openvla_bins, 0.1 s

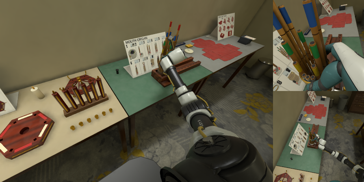R 229 -256 814, -38 -6 92, 85 -41 32, 82, tips 15 -1 125, 23 93 127, 6 98 125, -10 43 56, -22 42 51. Base. Head -32 44. Camera 624, 2 -68 -73

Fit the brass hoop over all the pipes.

128 128 128 128 128 128 178 128 128 128 128 128 128 128 128 128 128 128 128 128 128 128 128 128 128 128 128
